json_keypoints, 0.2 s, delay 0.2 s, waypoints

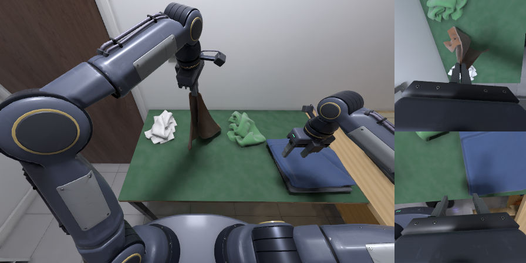R 340 -362 1003, 0 0 -100, -1 -100 0, 60. L 504 7 1163, 29 -10 -95, -89 33 -31, 3. Base. Head 0 49. Camera 50 -2 1461, 66 0 -75, 0 -100 0
{"right": {"points": [340.2, -362.5, 1122.6, 340.9, -322.5, 1002.6, 340.1, -402.3, 1002.6]}, "left": {"points": [469.1, 19.5, 1277.3, 493.5, 10.9, 1159.6, 513.8, 3.3, 1166.5]}, "base": [0.0, 0.0, 0.000], "head": [0.000, 0.851]}

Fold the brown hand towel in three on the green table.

{"right": {"points": [340.1, -361.9, 1122.8, 340.8, -321.9, 1002.8, 340.1, -401.8, 1002.8]}, "left": {"points": [433.9, 39.0, 1336.3, 478.5, 21.6, 1225.8, 496.2, 14.8, 1236.0]}, "base": [-0.2, 0.0, 0.000]}
